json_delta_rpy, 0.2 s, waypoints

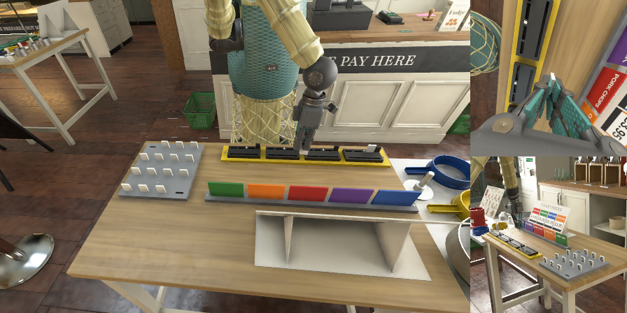R 683 36 916, 7 -7 -100, 99 -13 8, 5. Base. Camera 1239 -171 1408, -72 -2 -69, 2 100 -6

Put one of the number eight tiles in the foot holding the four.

{"arm": {"position": {"x": -13.9, "y": 63.5, "z": -3.2}, "rotation": {"roll": 0.1, "pitch": -0.5, "yaw": 0.2}, "grip": 0.00}}
